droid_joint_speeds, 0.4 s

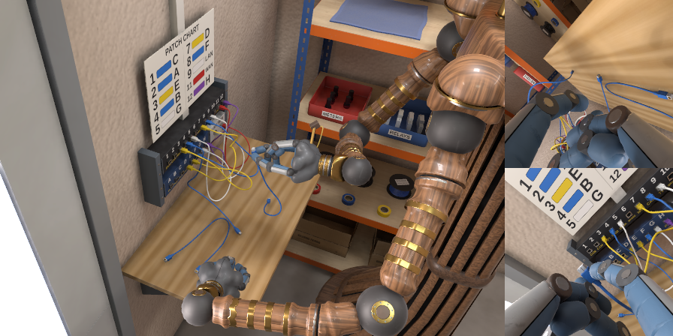R joints -9 32 -75 113 -54 -101 -115, 553 226 393, 99 1 -10, -10 3 -99, 0, tips 0 21 147, 14 1 181, 0 -24 105, -14 1 181. L joints 87 53 -91 76 -68 91 79, 543 447 135, 2 -86 -52, -1 52 -86, 0, tips 0 -21 147, 15 0 179, 0 24 105, -14 0 179. Torso joints 483. Base. Camera 266 1226 1254, 22 -72 -66, -94 -34 5

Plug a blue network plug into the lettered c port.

[-0.17, 0.22, 0.15, 0.02, 0.12, -0.03, -0.15, 1.00, 0.000, 0.000, 0.000, 0.000, 0.000, 0.000, 0.000, 0.000, 0.000, 0.000, 0.000, 0.000, 0.00, 0.00, 0.00, 0.00, 0.00, 0.00, 0.00, 1.00, 0.000, 0.000, 0.000, 0.000, 0.000, 0.000, 0.000, 0.000, 0.000, 0.000, 0.000, 0.000, 0.000, 0.000, 0.000, 0.000]
